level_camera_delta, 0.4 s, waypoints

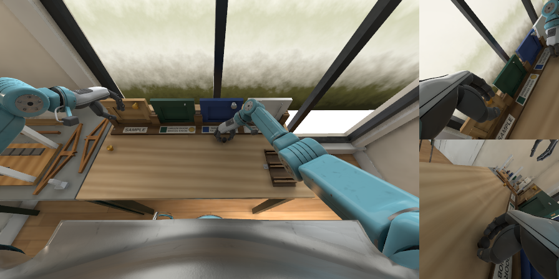R 78 603 410, 0 100 -1, -100 0 -1, 32, tips 15 23 124, 24 71 125, 7 71 125. L -341 368 368, 8 98 19, -37 21 -91, 25, tips 15 -27 124, 23 -67 125, 6 -67 125. Base. Head 0 56. Camera 630, 0 83 56, 100 0 0

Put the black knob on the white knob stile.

R500502500500500500490t500504500i500494500m500494500 L500500500500500500499t500500500i500500499m500500500 B500500500
